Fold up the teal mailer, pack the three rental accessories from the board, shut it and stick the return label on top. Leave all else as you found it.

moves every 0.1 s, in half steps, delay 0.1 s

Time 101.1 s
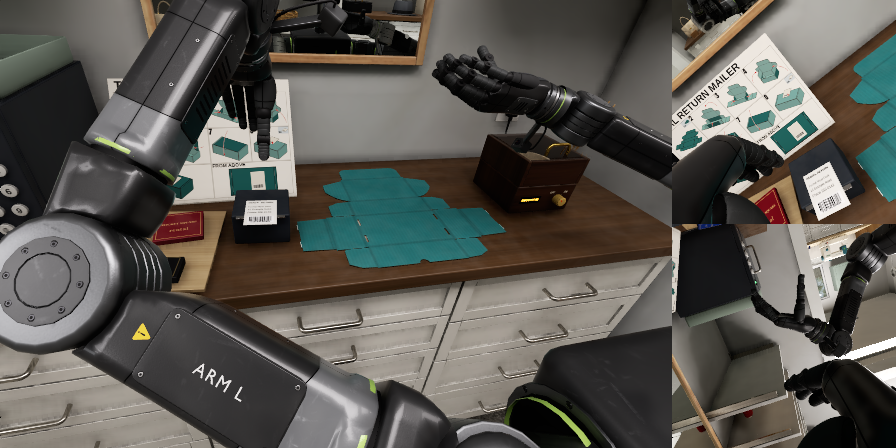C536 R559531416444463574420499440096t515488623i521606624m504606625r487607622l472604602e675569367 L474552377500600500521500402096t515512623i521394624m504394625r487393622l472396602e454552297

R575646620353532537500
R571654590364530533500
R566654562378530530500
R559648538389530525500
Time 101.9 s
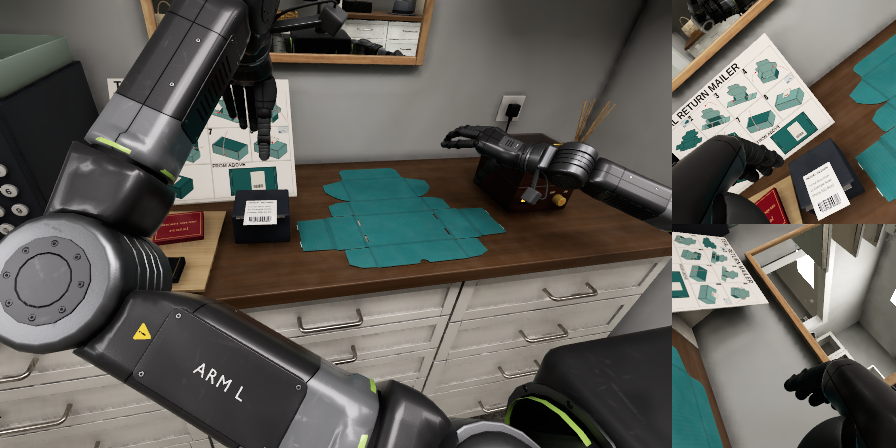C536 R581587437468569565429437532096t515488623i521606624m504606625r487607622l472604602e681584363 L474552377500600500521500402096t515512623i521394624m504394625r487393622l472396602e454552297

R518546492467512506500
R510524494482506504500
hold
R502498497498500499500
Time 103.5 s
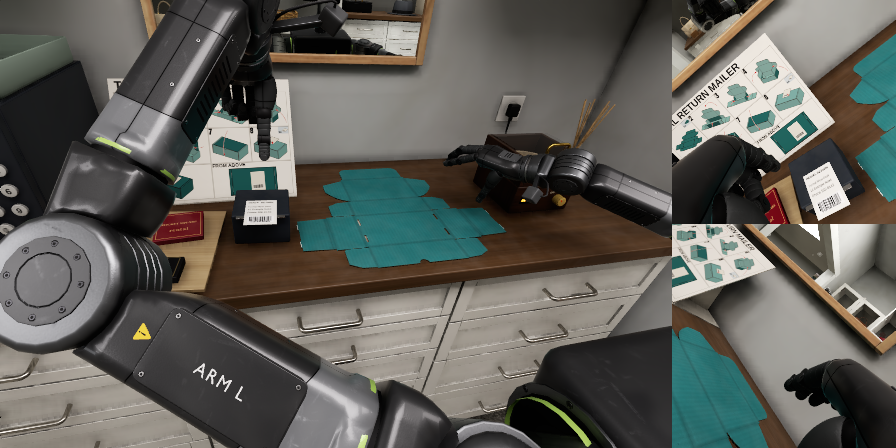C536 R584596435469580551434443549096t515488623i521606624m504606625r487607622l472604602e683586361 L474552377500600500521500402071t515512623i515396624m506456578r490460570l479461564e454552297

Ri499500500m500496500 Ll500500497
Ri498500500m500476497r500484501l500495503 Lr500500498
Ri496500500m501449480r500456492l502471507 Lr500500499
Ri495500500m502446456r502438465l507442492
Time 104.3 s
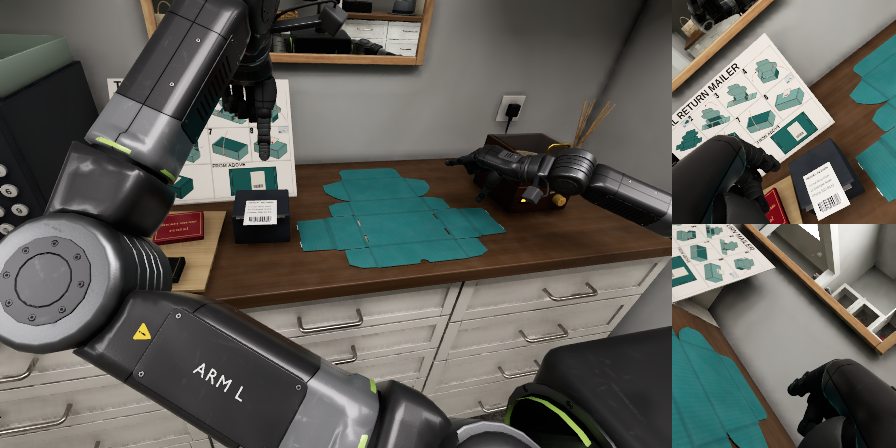C536 R584596435469580551434443549071t515488623i515604624m506545579r490540570l479537567e683586361 L474552377500600500521500402071t515512623i515396624m506456574r490460566l478461560e454552297

Rt500501500i499500500m500499496r500500498l501501496 L503498499t500498500i500501500
R504498500490506497500t500504501i500496501r500500498 L513518521499504497500t500497501i500503501
R507498504478512494500i500498500r500500499 L530542549496508495500t500496501i500501500
R508498507469516494500i500499500l500500499 L539562570493510492500i500499500
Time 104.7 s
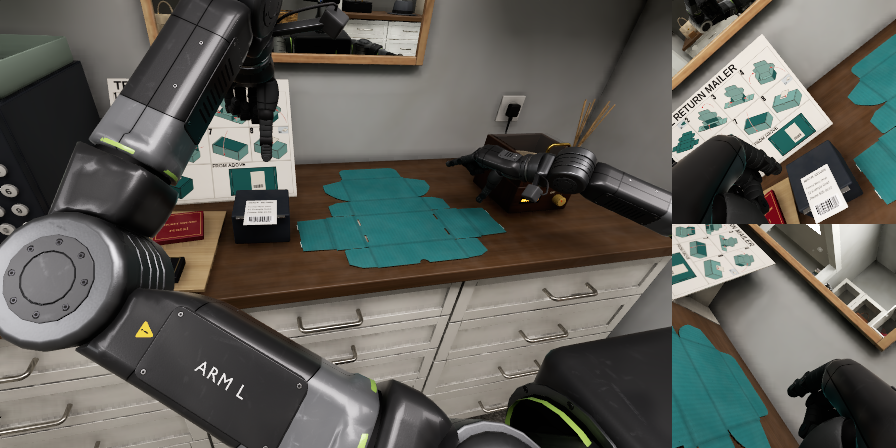C536 R585596435471582548434446553067t515490624i515601625m506543574r490540566l479539560e682586362 L476554379501600499520499402067t515510624i515400626m506456574r490460566l478461560e455552297

R509502508465518492500t500503500i500499500 L542568576493510492500t500496501i500499500
R509502508465518492500t500503501 L543566575493510492500t500497501i500499500
R509500505465516492500t500503500i500496500 L542564572495510493500t500489502i500509502m500500498r500500498l500500498
R510500506467516493500t500504501i500495501 L541568569495510493500t500497500i500502500m500501500r500500499l501500500
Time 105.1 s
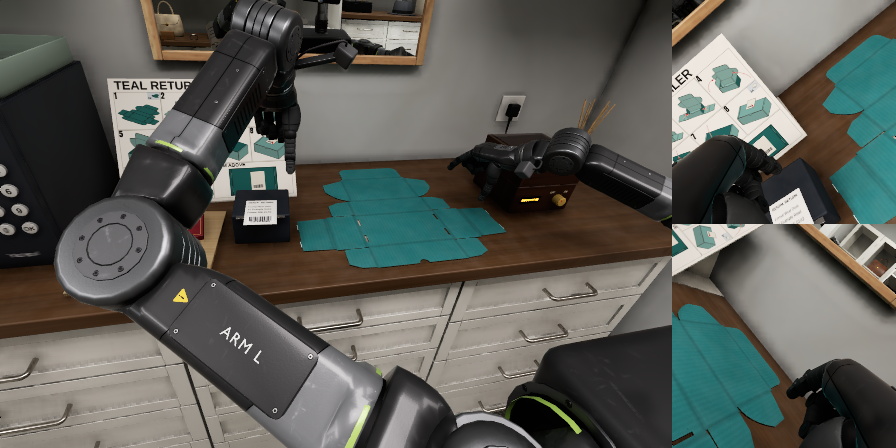C536 R586597437480593531439463570063t515493624i515600625m506543574r490540566l479539560e678582365 L484567394506600494513493401063t515506625i515400626m506456574r490460566l478461560e458555308

R510502506467518493500t500501500i500498500 L540578571495510493500t500499499i500501499e528524552
R509508508467518493500t500501500i500498500 L537588565497508494500t500501499i500499499m500500501r500500501l500500501e525528549
R509514508465518492500t500509501i500490501m500500498r500500499l500500499 L533596555497508494500t500498499i500503499e519536536
R510524506465516492500t500503500i500497500m501500500r500501500l501500500 L526604544498506495500i500503500
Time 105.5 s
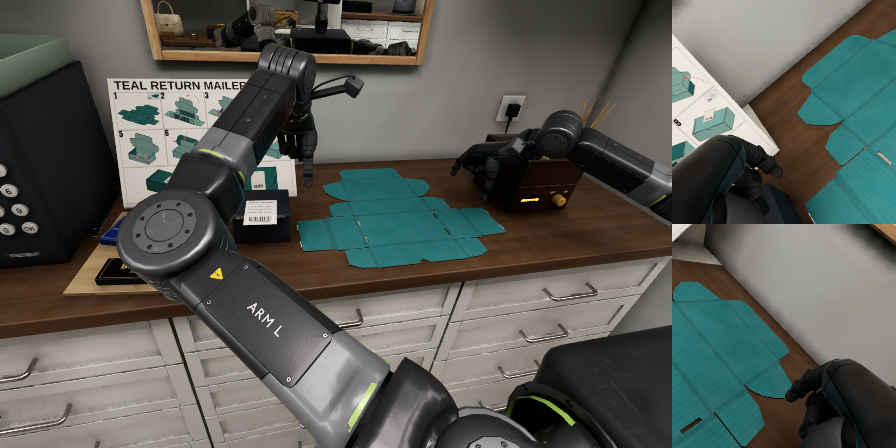C536 R588599437486598511447483583058t515496625i515595625m506543574r490540566l479539559e672578369 L491583408511599489506489401056t515502625i515404626m506457574r490460566l479461560e463560318

R509534505466516490500t500503500i500498500 L522606538497506496500t500492501i500508501m500500499r500500499l500500499
R510548506466516490500t500501499i500501499m500500501r500500501l500500501 L520610534497504496500t500499500i500501500m501500500r499500500l501500500
R509562508468518491500e462504511 L521608532497504496500t500495500i500504500m500500499
R509552505477512496500t500503500i500496500l500500499 L513578521t500487500i500512500m500500498r500500498l500499498
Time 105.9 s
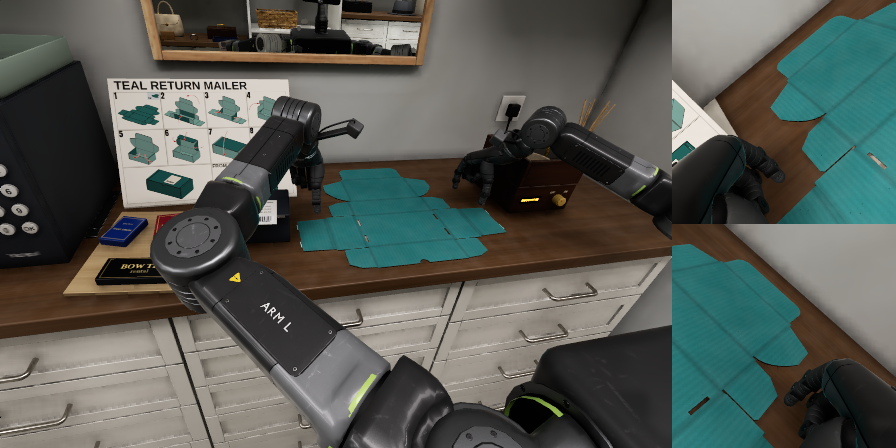C536 R590607438492599489456507590050t516502625i515591625m506543574r490540566l479539560e664577372 L496605415513598486502486401049t516497625i515410626m507456574r490460566l479461559e466569324

R504524500489506499500t500501500i500500501l501500500 L507532508t499501500i499499500m500500501r501500500l500499500
R502502497i500501500 Lm500500501l500500501
Li500493499r500500501
L501496498
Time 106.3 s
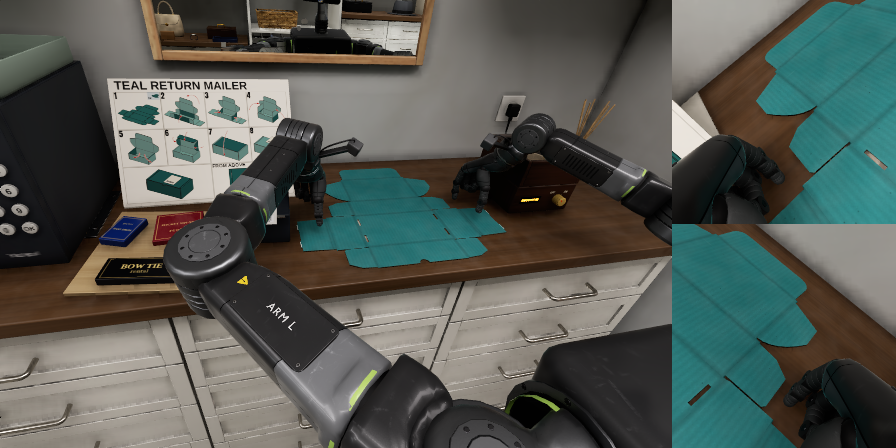C536 R591612438493598481460514591049t516503625i515590626m506543574r490540566l479539560e661578372 L497612418514598486501486401048t515496625i515410626m506456574r491460566l479461560e468574325

hold
hold
hold
hold
R501500498
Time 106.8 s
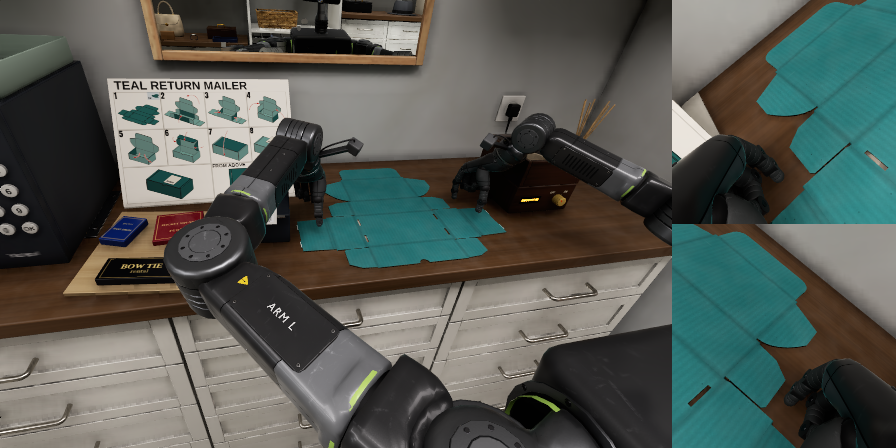C536 R591612438493598482460514591049t516503625i515591625m506543574r490540566l479539560e661577373 L497612418514598486501486401050t515497625i515410625m506456574r490460566l479461560e468574326

R501504498 L503502499
R501508498 L503506499
R502508497 L504510497500502500500
R504508497 L504508497
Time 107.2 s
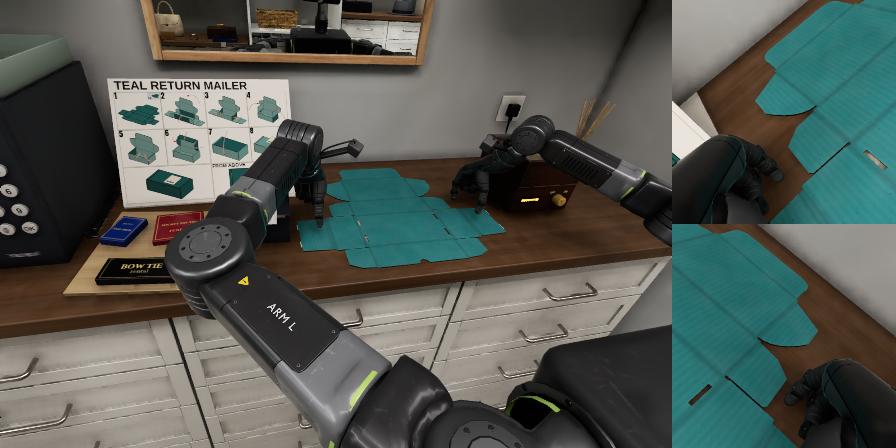C536 R591613439493598482460514591049t516503625i515591625m506543574r490540566l479539560e661578372 L497613418514598486501486401050t515497625i515410625m506456574r490460566l479461560e468574326

R504508497 L504508497
R502508497 L504508497
R502508497 L504508497
R502508497 L501508498
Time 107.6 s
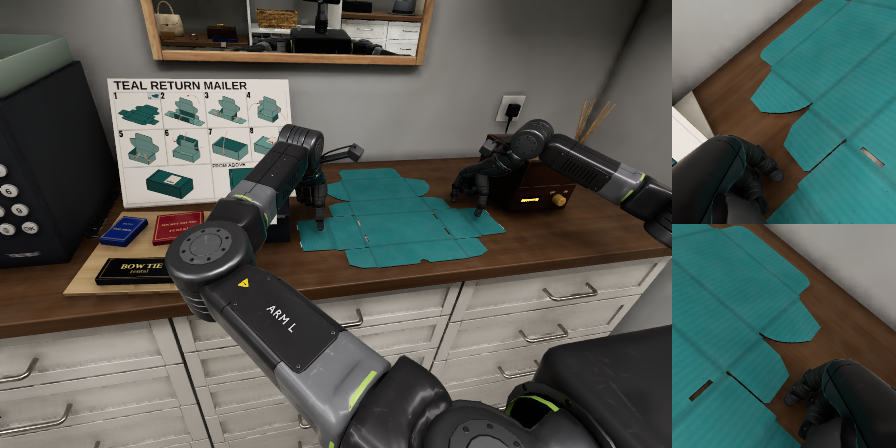C536 R591615438493598482460514591049t516503625i515591625m506543574r490540566l479539560e662579372 L498615418514598486500486401050t515497625i515410625m506456574r490460566l479461560e468575326

R504510497 L501508498
R501510498500498500500 L504510497
R501510498 L504510497
R501498498500500500500 L501498498
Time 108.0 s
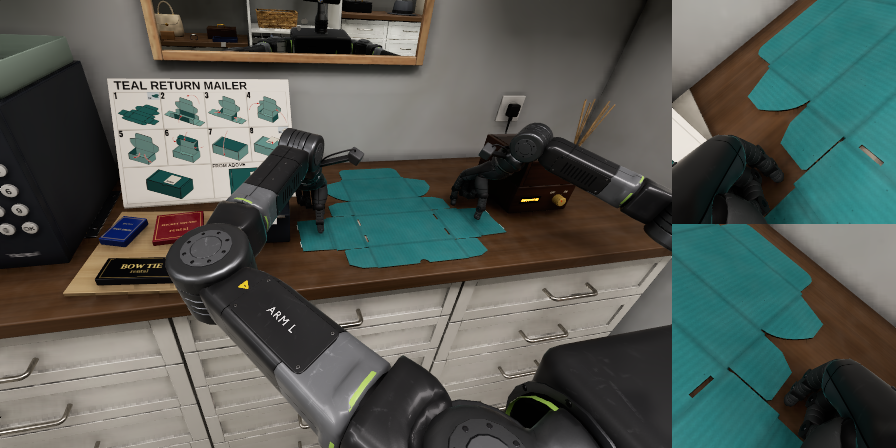C536 R591617438493598482460514591049t516503625i515590625m506543574r490540566l479539560e662580372 L498617418514598486500486401050t515497625i515410625m506456574r490460566l479461560e468576325

hold
hold
hold
hold
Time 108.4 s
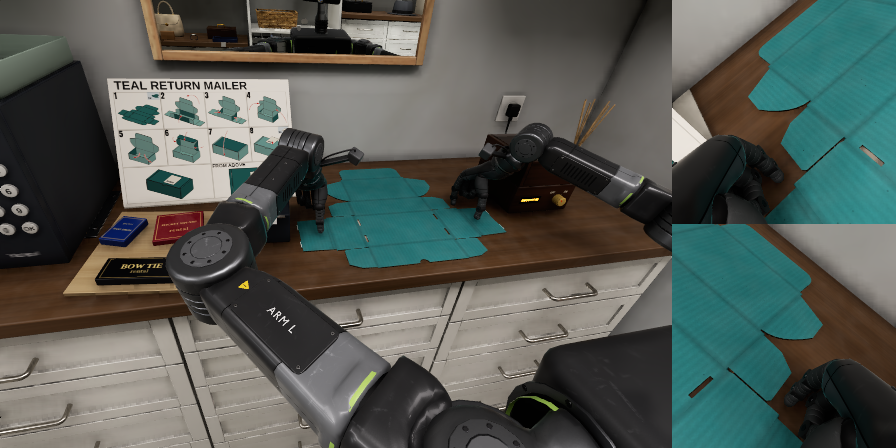C536 R591617438493598482460514591049t516503625i515590625m506543574r490540566l479539560e662580372 L498617418514598486500486401049t515497625i515410625m506456574r490460566l479461560e468576326

hold
R498498492498498499500 L507498495
R494498485 L512498491498502499500i500499501
R492498482498498499500 L516500488
R495500481498498499500 L517500487498502499500
R507498472497496498500 L519500474497504498500
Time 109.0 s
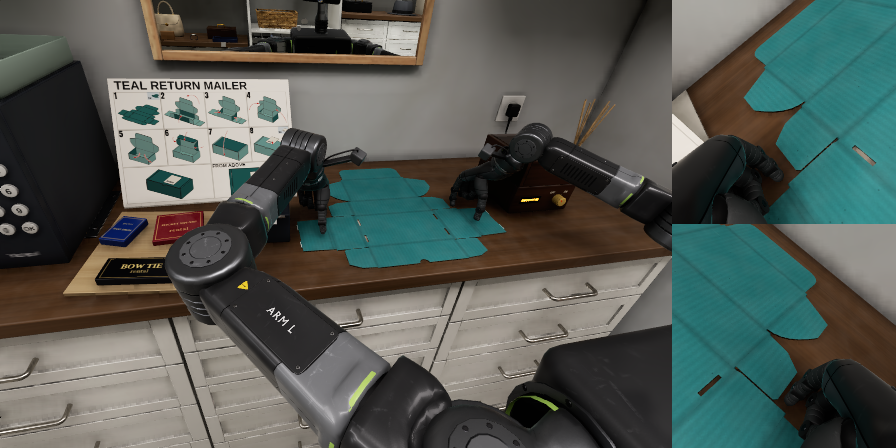C536 R590617436493598481459514590049t516503625i515591625m506543574r490540566l479539560e662580372 L500617417514598486500486401050t514497625i515408626m506456574r490460566l479461560e468576325

R518498460497494498500 L523500460496506500500i501502500
R527498453497494498500i500498501 L524500449496506500500
R527498449497494498500 L525500448496506500500i501504500
R527498449 L525500448496504500500
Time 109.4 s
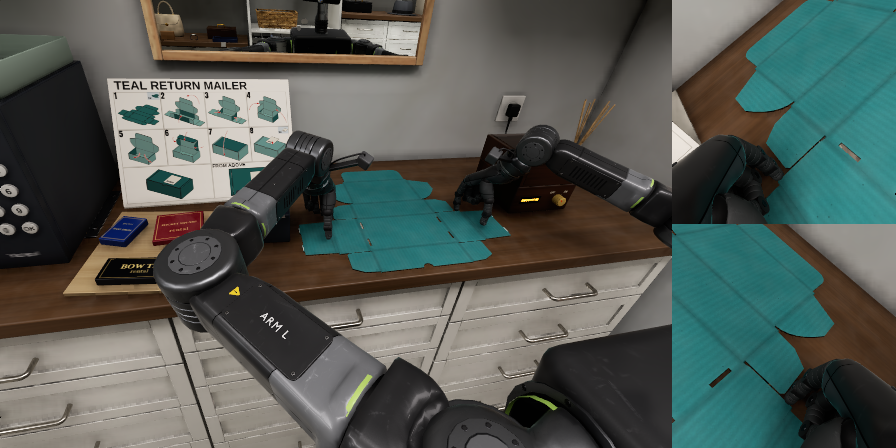C536 R593617430495598480457516589050t516503625i515593625m506543574r490540566l479539560e667581370 L503616411514598484497484401051t514497625i515407626m506456574r490460566l479461560e465576322

R524500449i500497500 L524500449
R524500449i500497500 L525500448i500503500
R525500448i500497500 L525500448e483494477
R527500449e540496479 L525500448
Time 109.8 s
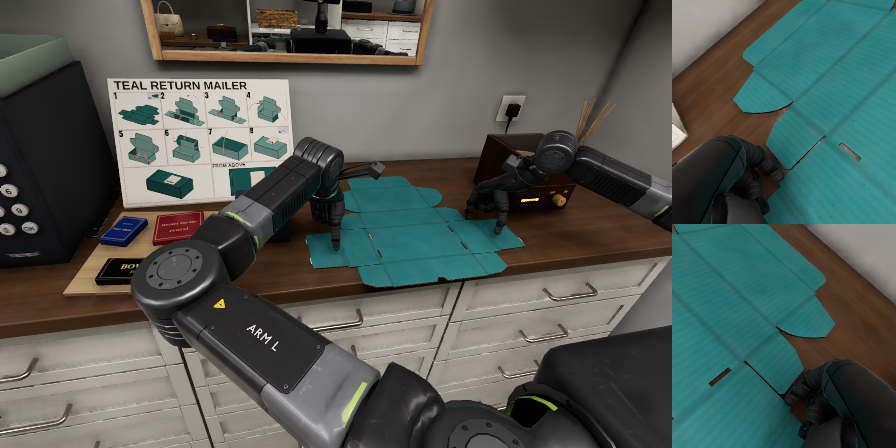C536 R598617419496598479455517588049t515503625i515591625m506543574r490540566l479539560e678582365 L509616400513598483495483402050t515497625i515409625m506456574r490460566l479461560e460577316

R527500449 L527500449i500502500
R526498450i500497500 L525500448
R524498454 L522498453
R517486473 L510488471i500501500
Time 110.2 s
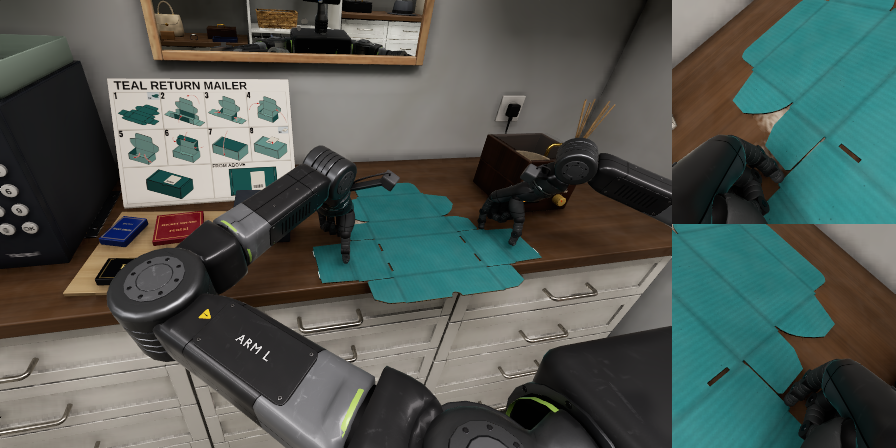C536 R603617409496598479455517588048t515503625i515590625m506543574r490540566l479539560e685581361 L513616390513598483495483402049t515497625i515410625m506456574r490460566l479461560e457576311

R509474492498496499500t499499500i500499500 L499474493t500499500
R492466491502486501500i500501500 L497464517497500501500t500498500i500503500l500500499
R474470474505474503500t500498500i500504500 L502466533496500503500t501492500i501508500m500500498r500500498l500500498
R461482460507464504500 L509478549494500506500t500500499i500500497m500500501r500500501l501500500
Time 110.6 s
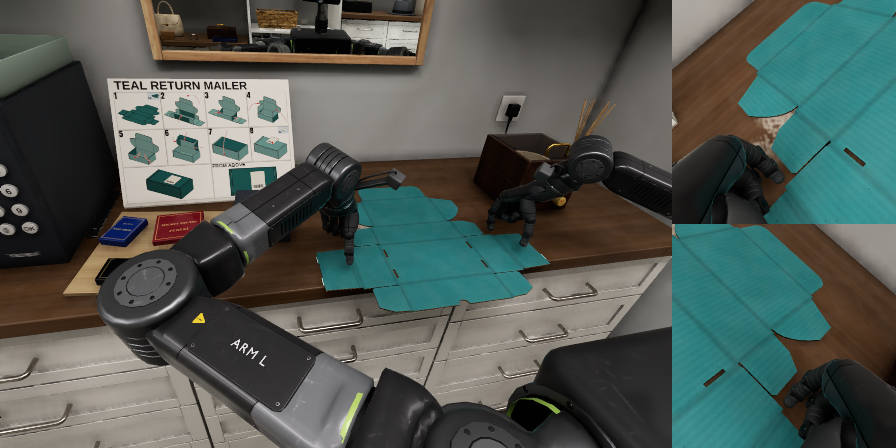C536 R604613407496598479452517586049t515502625i515589625m506543574r490540566l479539560e686580360 L514613389513597482495482402048t515497625i515412625m506456574r490460566l479461560e458575312

R458494456508460502500t500498500i500503500 L511490557493500508500t500500496i500499495m500500501r500500501l500500501
R457500455508458502500 L513498562493500508500t500498498i500498500m500500501r500500501l500500501
R458502453507458504500t500498500i500502500 L512500564493498508500t500490500i500508501m500500497r500500498l500500498
R456500452507458504500e486504508 L512500564493498508500t500499497i500501496m500500499r499500500l501500500e554484558
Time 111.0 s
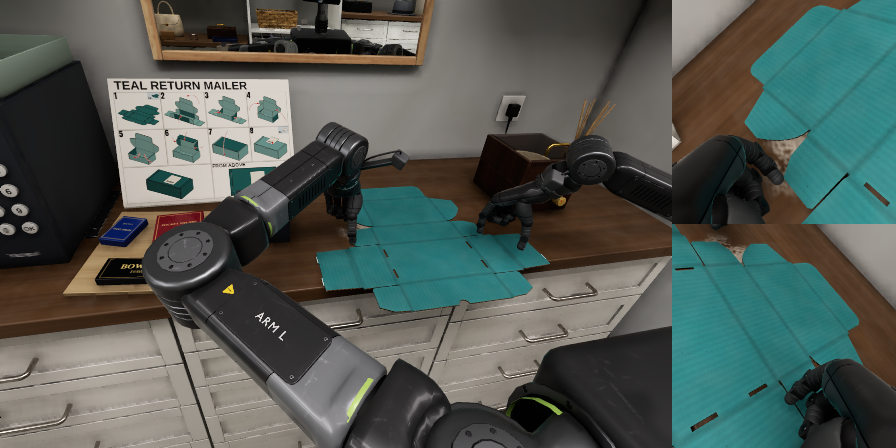C536 R597611399500599483432512572053t515500625i515593625m506543574r490540566l479539560e684581361 L515610400509597477496477403044t515494622i515414622m506456574r490460566l479461560e465573323

R456502452507458504500t500498500i500502500e483502509 L512500564493498508500t501499499i500500499r499500500
R456502452508458502500 L512498564495500509500t501494500i501506499m500500499r500499499l500500499
R458502453509458505500t500498500i500502500 L510500563495500509500t500502498i500500494m500500501r500500501l500500501
R458502453509458505500 L508504564496500507500t499501493i499500494l500500501
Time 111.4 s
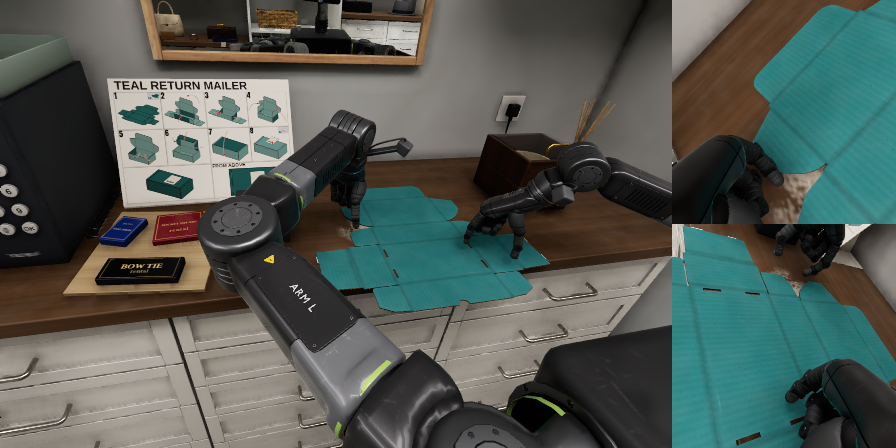C536 R588612391502599489414507550056t515498624i515595625m506543574r490540566l479539560e681582363 L518611412505596472498472404037t516489622i515418622m506456573r490460565l479461559e477569334

R457500455507460504500t500498500i500502500 L503506564496498507500t500499499i500500501m500500501r500500499l501500500
R456500452508460502500t500499500 L497508563t500503498i500498498m500500501r501500500l501500500
R458502453508460502500t500499500i500501500 L489512560t500500498i500500499
R464502459507464504500t500499500 L485514551500500500500t500492497i501507497m500500498r500500499l500500499
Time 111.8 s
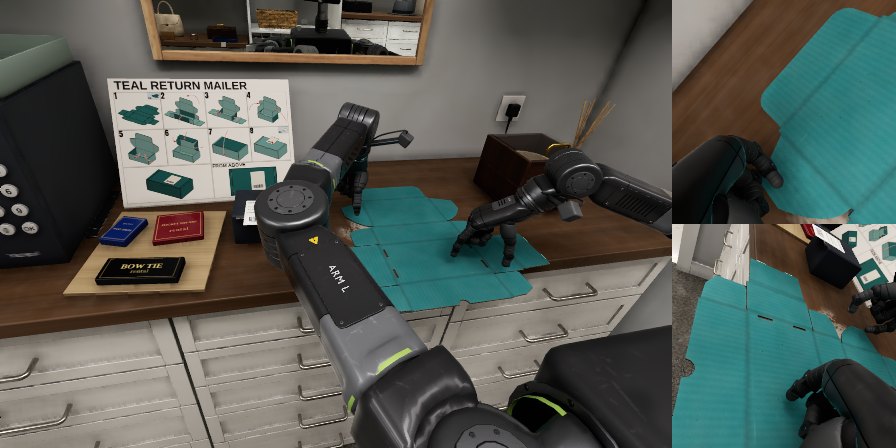C536 R579613382502600495403503525059t515496624i515598625m506543574r490540566l479539560e676584366 L518612425501595469500469405035t516488619i515419618m506456574r490460565l479461559e492569343

R466500462505468503500 L484514544t499501497i499498498m499500500r499500500l499500500
R471500470505472503500 L487512536502500501500t500499500i500501499m500500499
R483500481 L491506520t500495499i500505498m500500498r500499498l500499498
Lt500502498i500497500m500500501r500500501l501500500
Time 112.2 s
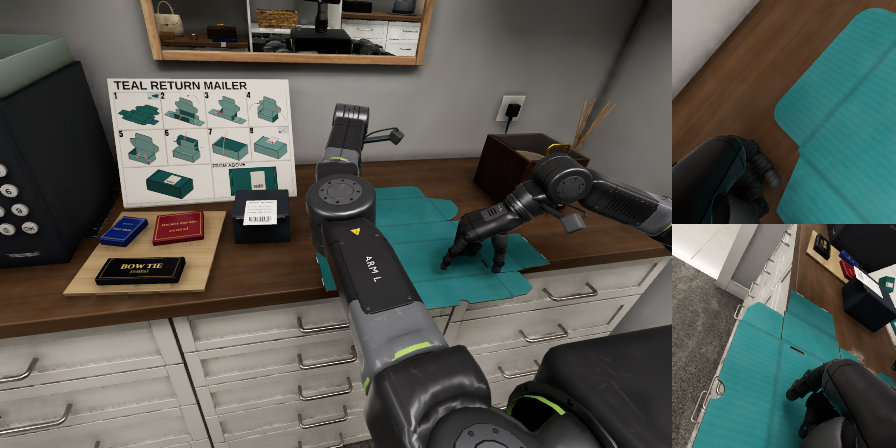C536 R573613376501600499400501502061t515495624i515598625m506543574r490540566l479539560e671585368 L516615435501595468500468405034t515487616i515420615m506457573r490460565l478461559e508569349

R499498497500500500500 Lr500500501
Lm500500502
R499498497 Li500498500
hold
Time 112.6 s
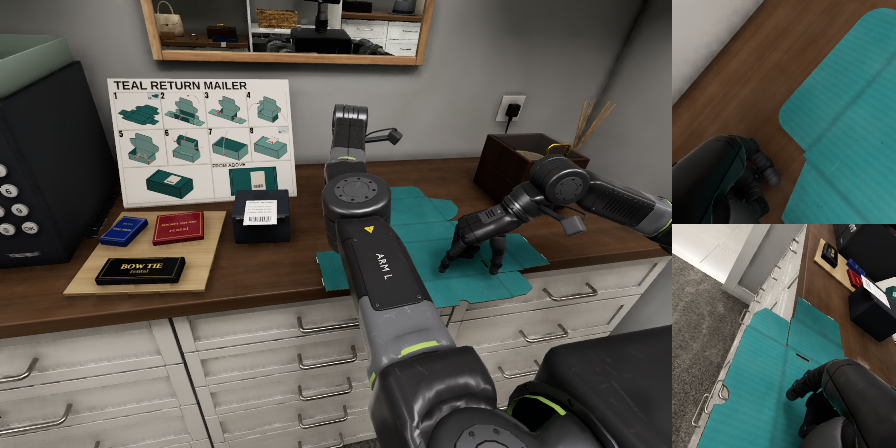C536 R572613375501600500400501500061t515495624i515598625m506543574r490540566l479539560e670586369 L515615436501595469500469405037t515489614i515417615m506457574r490460566l479461559e511569350

hold
R500496496
hold
hold
hold
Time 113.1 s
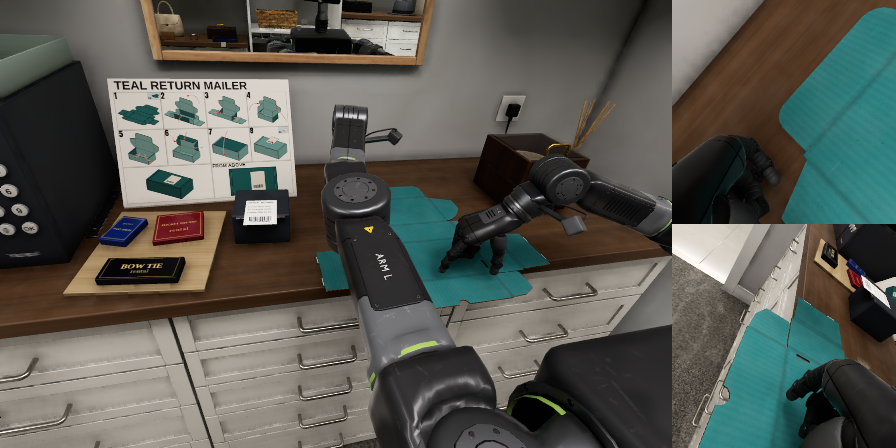C536 R572613374501600500400501500061t515495624i515598625m506543574r490540566l479539560e670585369 L515615436501595469500469405038t515489614i515417615m506457574r490460566l479461559e511569350

R494514499 L495500493
R492528498502500501500 L492500491
R492530498 L492500491501500503500
R497520498
R499514497
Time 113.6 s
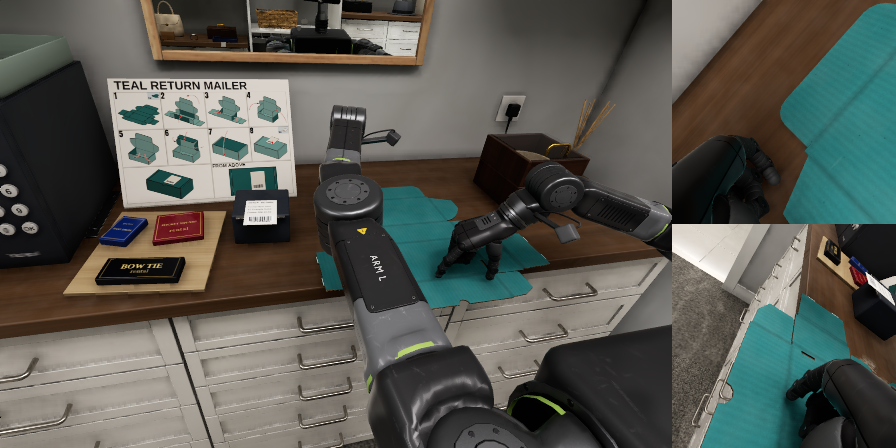C536 R571617375500600500400500500061t515495624i515598625m506543574r490540566l479539560e669588368 L514616435500595469500469405038t515489614i515417615m506457574r490460566l479461559e508569349

R499514497
hold
hold
Ri501501500
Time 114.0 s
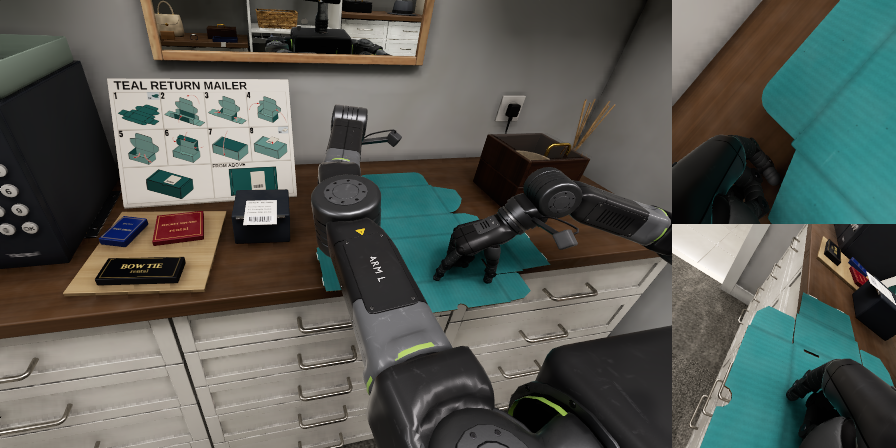C536 R571619374499600501400499500061t515495624i514598625m506543574r490540566l479539560e670589368 L514615435499595469500469405038t515489614i515417615m506457574r490460566l479461559e508569349

hold
R501508498
Ri501501500
hold
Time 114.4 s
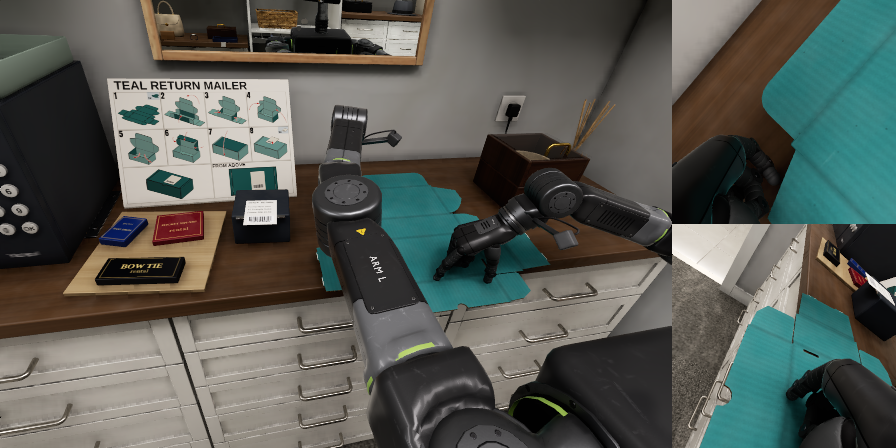C536 R571619375498600501400498500061t515495624i515599625m506543574r490540566l479539560e670589368 L514616435499595469500469405038t515489614i515417615m506457574r490460566l479461559e508569349

L496498495
hold
L496498495
hold
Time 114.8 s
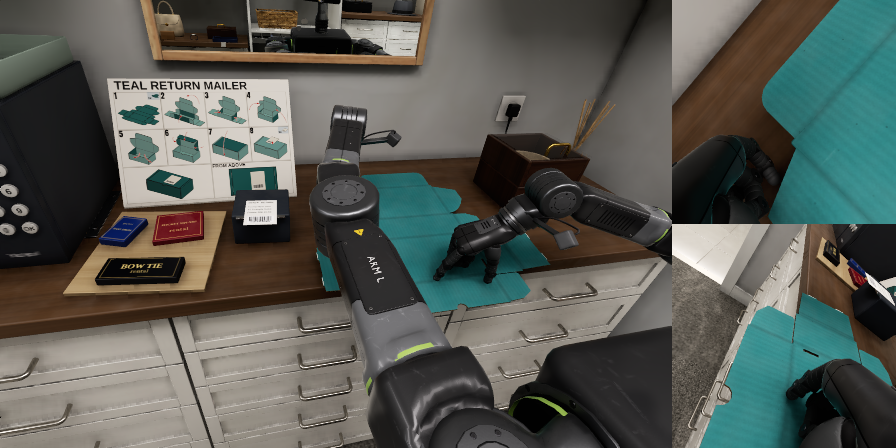C536 R571619375498600501400498500061t515495624i515599625m506543574r490540566l479539560e670589368 L514616435499595469500469405038t515489614i515417615m506457574r490460566l479461559e507569349

hold
L506498481
L512498466499500497500
L515498453
L514496455e441500474
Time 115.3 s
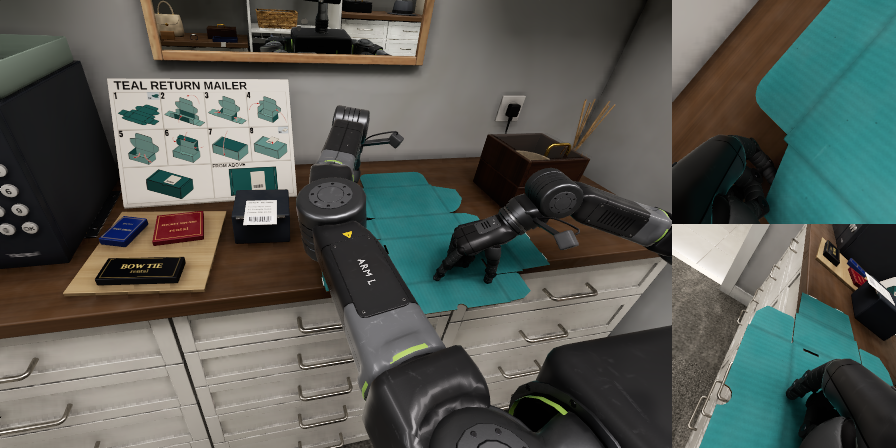C536 R571619375498600501400498500061t515495624i515599625m506543574r490540566l479539560e670589368 L515616432500595469500469405038t515489614i515417615m506457574r490460566l479461559e500570347

L513488464501500498500
R501504498500500496500 L510480478503500499500
R505488503514500496500e501480503 L510480487i501504500
R511470513530500496500
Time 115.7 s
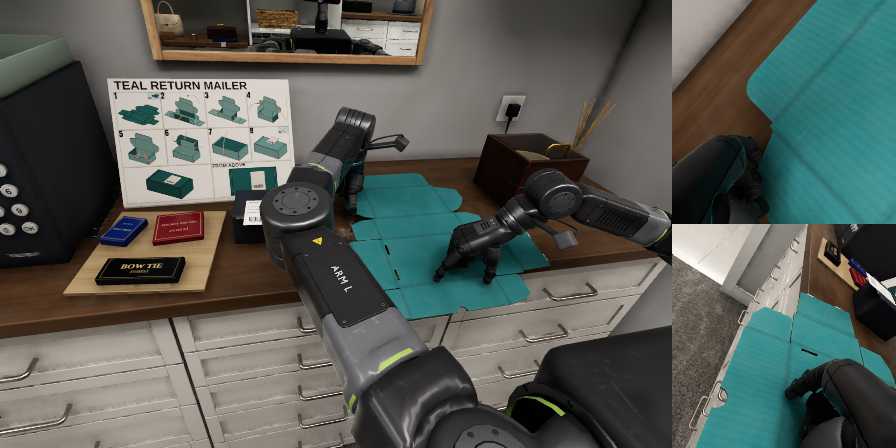C536 R571619374498600501400498499061t515495624i517599626m506543574r490540566l479539560e670589368 L517614426500595470501470405039t515489614i514414614m506457574r490460566l479461559e491570343

R513468521538500498500i498499500 Li501504500
R513482526539500499500i499499500
R515496531541502500500 Li500501500
R514500533541502500500 Li500499500
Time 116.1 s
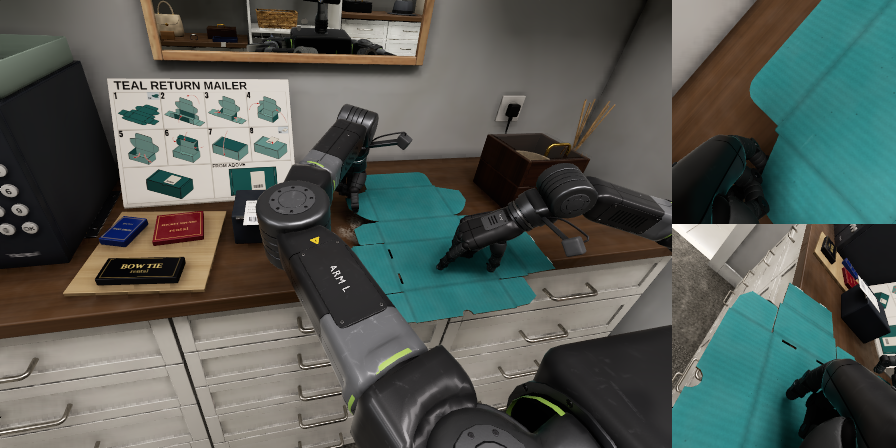C536 R573615379500597522400500499061t515495624i515599625m506543574r490540566l479539560e673585367 L518613425500596470500470404037t515489614i515418615m506457574r490460566l479461559e490569342

R513504530541500500500
R510508526539500499500
R510514519541500500500
R505518512538500501500
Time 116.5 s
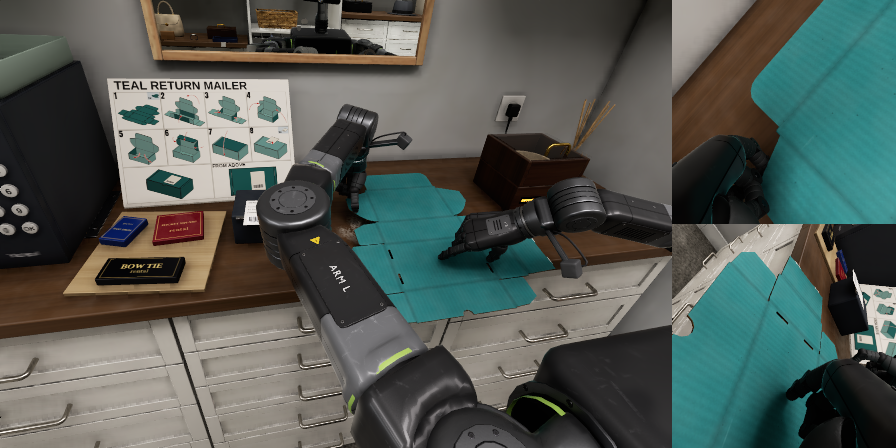C536 R575616387500588548400500500061t515495624i515598625m506543574r490540566l479539560e676586366 L518613425500595470500470405038t515489614i515417615m506457574r490460566l479461559e490569343

R503520504525500500500
R502520501
R502522501
R502526501499500497500 L499492497
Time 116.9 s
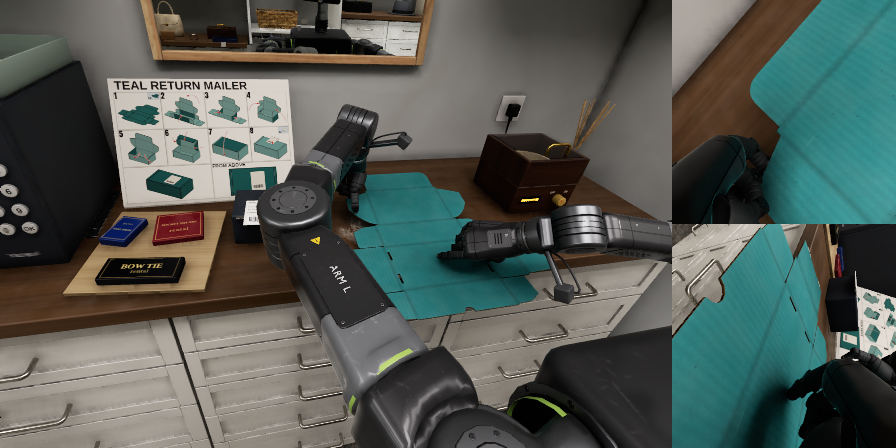C536 R576618389499577563400499500061t514495624i514599625m506543574r490540566l479539560e677590364 L518613425500595470500470404038t515489614i515417615m506457574r490460566l479461559e490569343

R502522501t504501500i502499500 L502462488i499500500
L505428475
R503520504t507502501i505500501 L508410461
Rt508502501 L511410449
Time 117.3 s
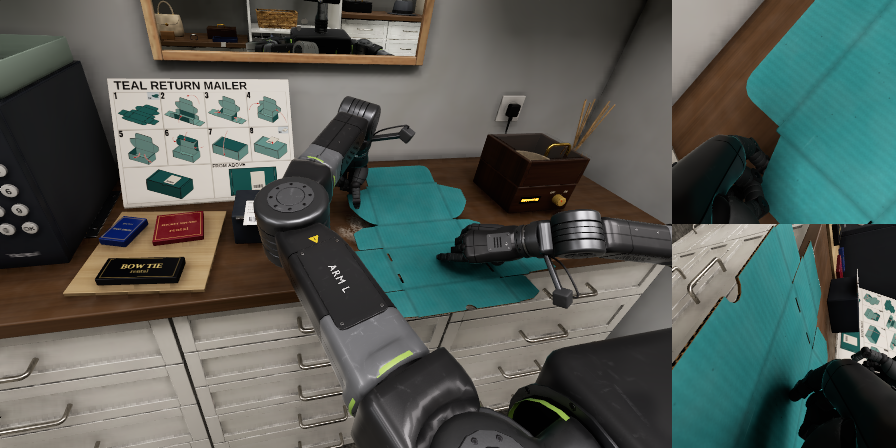C536 R576619388499577564400499499062t510494623i512599624m506543574r490540566l479539560e677591364 L518606423500596470500470404038t515489614i515416615m506457574r490460566l479461559e489566342

Rt509503501i506499501 L512418438i500502500e466458471
Rt510503501i507499501 L515426428
Rt511503501 L516438419
Rt511504502i507499502 L517450413i501504500
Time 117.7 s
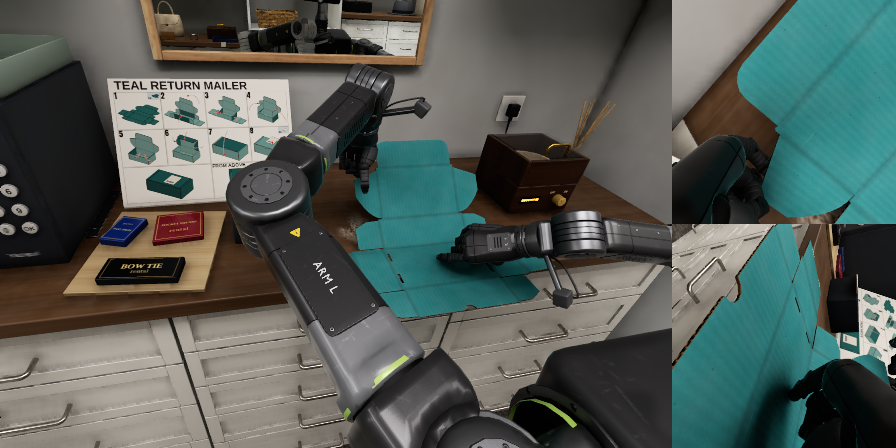C536 R576619388499576565400499499062t511494623i512599625m506543574r490540566l479539560e677591364 L520591411500596471500471404039t515489614i514415615m506457574r490460566l479461559e483559336

Rt512504502i507499501 L518464407
Rt512504502i507499501 L520476403i501504499e460488461
Rt513504502i508499501 L521488402e459492459
Rt506505501i503497501r500500499 L521500402e463496461
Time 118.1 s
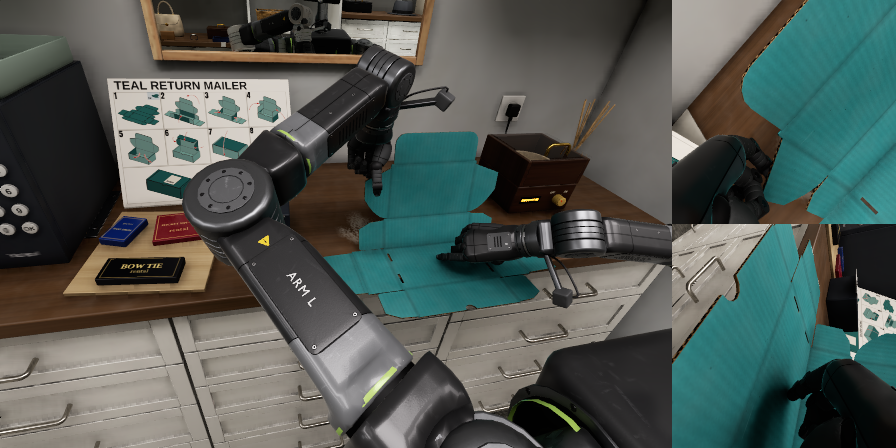C536 R576619389499576565400499499062t512494624i514599625m506543574r490540566l479539560e677591364 L524583391500596471500471404038t515489614i515417614m506457574r490460566l479461559e472555327

Rt504509502i502493502m500500498r500500497l500500498 L520516403
Rt503514502i501487502m500500497l500500497 L517522418
Rt504517502i502484502m500500497r500500497 L506508473
Rt505517502i503484503m500500497r500500497l501500497 L494486540i500501501
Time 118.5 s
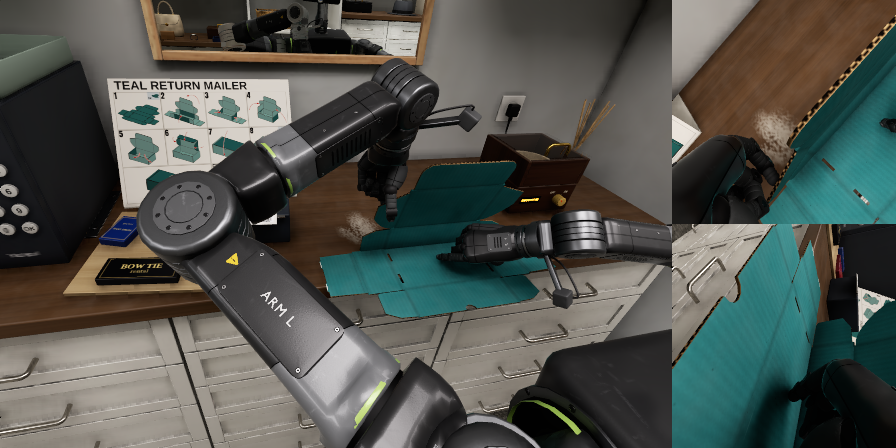C536 R576619388499576565400499499061t510495624i512598625m506543572r490540564l479539558e677591364 L528585375500596471500471404037t515489614i515418614m506457574r490460566l479461559e467557321

Rt506512502i504486503m500500497r500500497 L485478583
Rt506509501i504489502m500500497r500500497l501501498 L483486591
Rt506508501i504490502m500500497r500500497l500500498 L480498592
Rm500500497l500500498 L480506592e538496535
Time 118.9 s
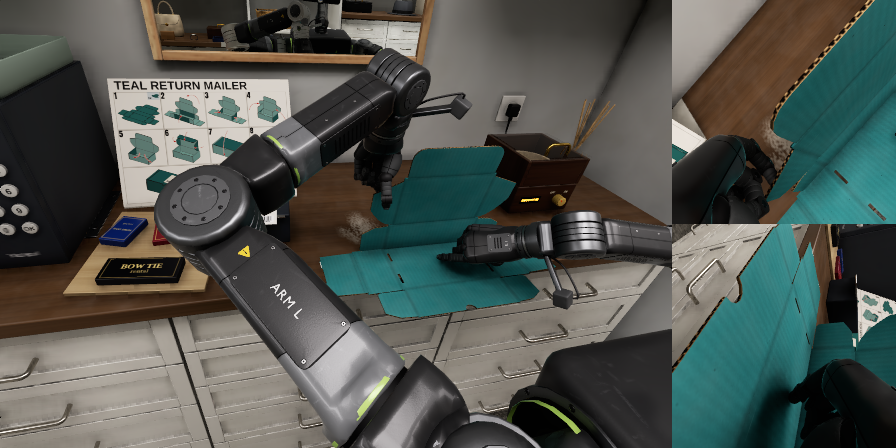C536 R576619388498576564400498499056t509499625i511597626m506544569r490540561l479540555e678591364 L526582386501595470500470405037t515489614i515418615m506457574r490460566l479461559e471556326

Rt506507501i504491502m500500497r500501497l500500498 L481518590i500499500
Rt506504501i504494501m500500497l500501498 L477524581i500500499
R502516505486502497500t506502501i504496501m500501498l500501499 L451528539503502499500i500500499
R502516508477502496500t506500501i504497501m500501501r499502501l500501501 L427526491508504498500t500499500
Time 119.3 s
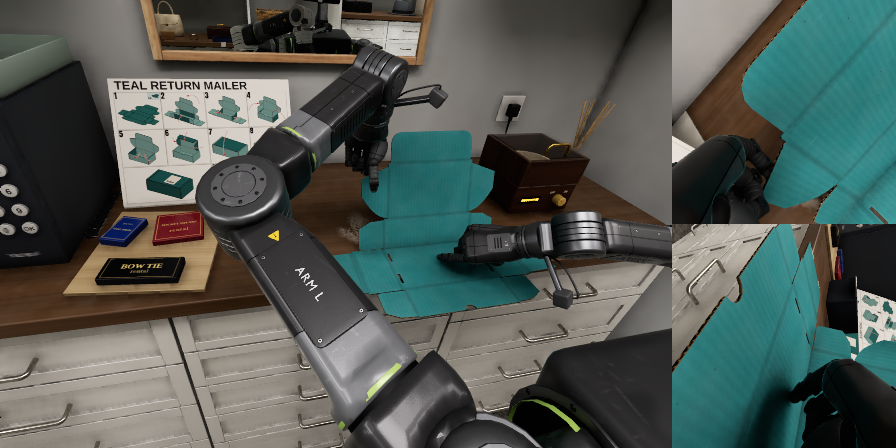C536 R576619388498576564400498499056t509499624i511597625m506544565r490540558l479540552e678591364 L522585402501595470500470405038t515489614i515418615m506457574r490460566l479461559e479556333

R502514508472502496500t506499501i504498502m500500503r500501502l500500502 L438528440517508491500t500499499i500500499
R502516508471502495500i504499501m500500504r500500503l500499503 L471532408524514486500i500499500e399544397
R502516508471502495500t506498500m500499504r500499503l501499503e494486506 L507534398526518483500t500497500i500503500m500500499r500500499e411544393
R502518508471500495500t506502501i504496501 L526532402527522481500t500499499i500501500m501500500r500500501e428542395
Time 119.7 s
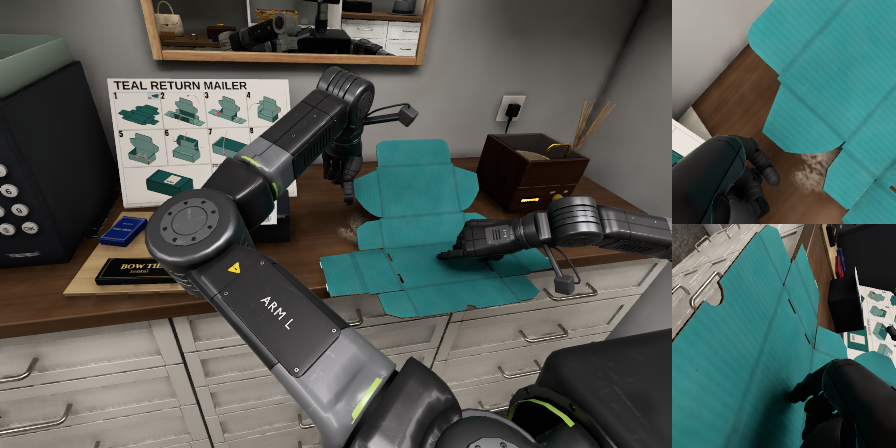C536 R576619389498585553400498499056t509499625i511597626m506544567r490541559l478540554e678589364 L512591395504598479494479402036t515488613i515418614m506457574r490460566l479461559e465563321

R502518508471500495500t506506501i504492502m500500499r500501499l500501499 L539528419523524479500t500498500i500503499m500500499r500500499
R502518508471502495500t506505501i504493502m500500497r500501498 L548526431521526480500t500500497i500500497m500500501r500500501
R504520509470502497500t505504501i503495502r500501497l500500498 L554524441518528480500t500499500i500501500m499500500r500500499
R504520509470502497500t505503501i503496501m500501498l500500499 L557524443521528480500t500500497i500499498m500500501r500500501
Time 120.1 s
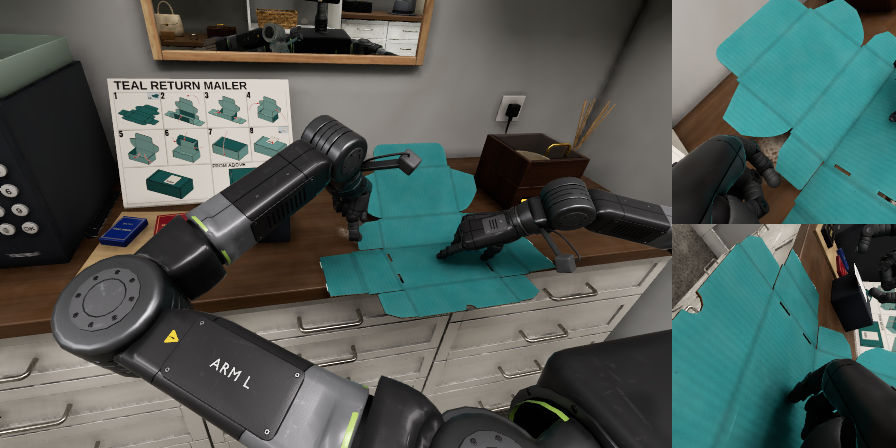C536 R576619389498592539400498499057t510499625i512597625m506544567r490542560l478541554e677586365 L518597378515599494477498403033t515487612i515420613m506457574r490460566l479461559e453571303

R502522508471500495500t505502501r500500499 L556524445521528480500
R502522508471500495500t505505501i503493501 L557524445519528479500t500500498i500499499
R502522508471500495500m500500499r500501499l501501499 L557524445519528479500i500500499
R502522508471500495500t505504501i503495502 L556524446519528479500t500500501i500501500
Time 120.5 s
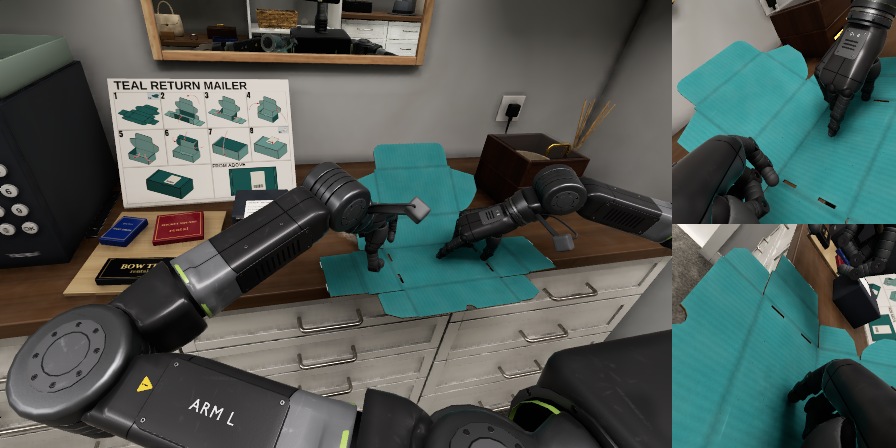C536 R576618390498597523400498499057t510498625i512597625m506545565r490542558l478541553e675586366 L530601367527596504460515410033t515486609i515419611m506457575r490460566l479461559e450577292

R503524506471500495500t505502501i503497501m500500501r499500500l501500500 L554524445520528481500t500497500i500504499m500500499r500500499
R503524506471500495500t504501501i502498501r500499502l500499501 L556526446520528481500t501500500i500501500m500500499
R502524505470500497500m500499503l500499502 L560540451518526480500t500498500i500502500
R503526504471500498500r500499502 L564554465516522484500t500501499i500499499m500500501
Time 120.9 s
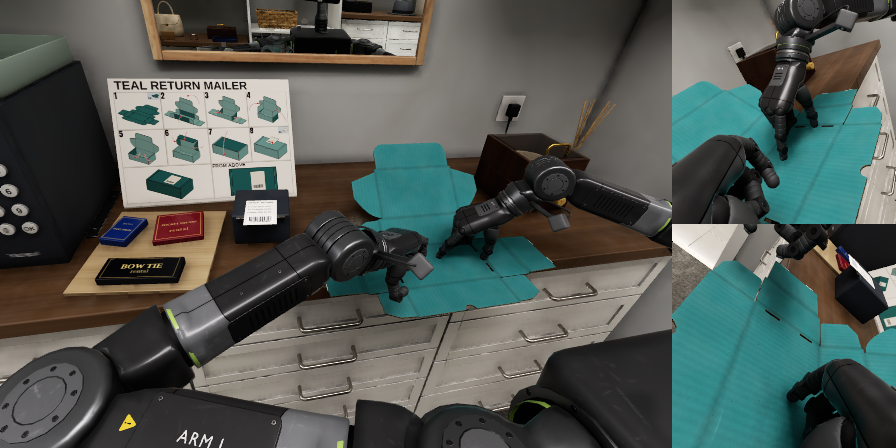C536 R576618391499600506400499499057t511498625i513597626m506544566r490542558l479541553e672586367 L541606356540591510447533422031t515485610i515422610m506457574r490460566l479461559e448581284

R503526504471500498500t504504501i502495501 L562576484510514490500t500499500i500501499m499500500e510538526
R504526505471500498500t504508501i502492501m500501499r500501499l500500499 L555582504t500497500i500503499m500500497r500499498l500499498e515548543
Rt504510501i502491501m500500497r500501498l500501498 L536560509t500501499i500499499m501500500r500500501l500500501
Rt504509501m500500497r500501497 L515526506498500499500m500500501r500500501l500500501
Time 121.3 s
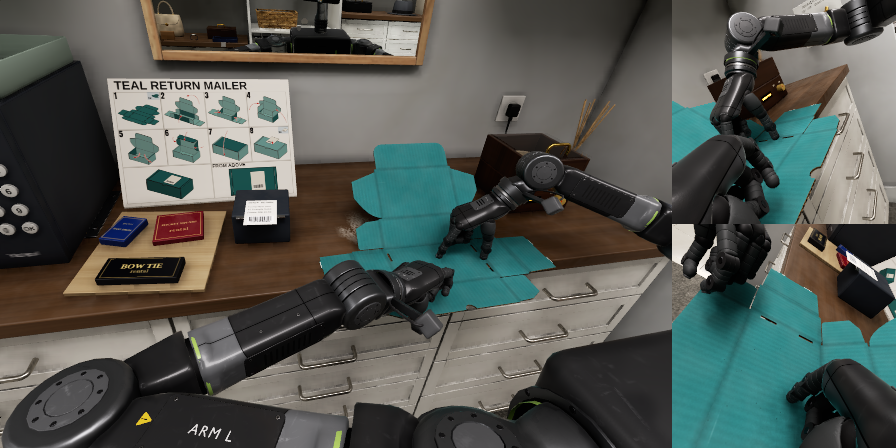C536 R575618391500599488400500499057t511498625i513596626m506544567r490542559l478540554e668587369 L554621352549586512442543431029t515483609i516424609m506456572r490460565l479461558e450591289

R504526498494500499500t503507501i501493501m500500497l500501498 Lm500500502
Rt503504501i501496501 Li500499500
R504526498t503502501i501497501m500501500l501500500
Rt504501501i502499501m500500503r500500502l501499502
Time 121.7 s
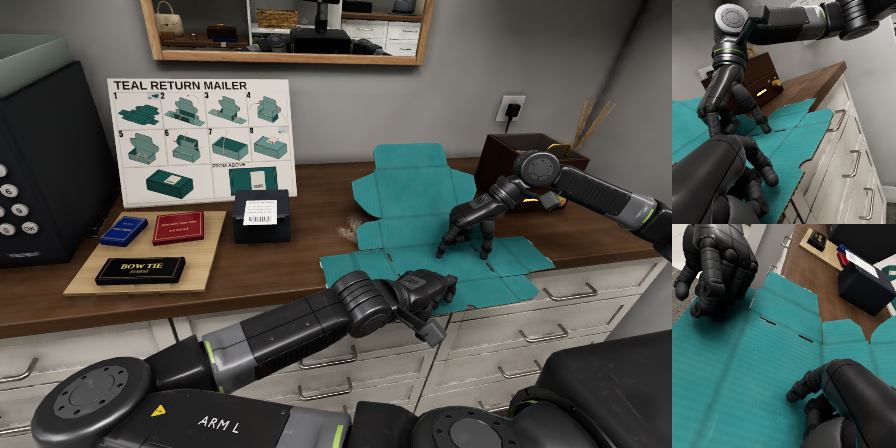C536 R575618391500599487400500499057t511498625i513597626m506544564r490542557l478542552e668587369 L555622352549586512442543431032t515486608i516421609m506457574r490460566l479461560e450591289

Rt504500500m500500504r500499503l501499503 L501500503
Rm500499504r500499504l500499503 L502500505
Rt503504501i501496501 L502502508
Rm501500500r499500500l501500500
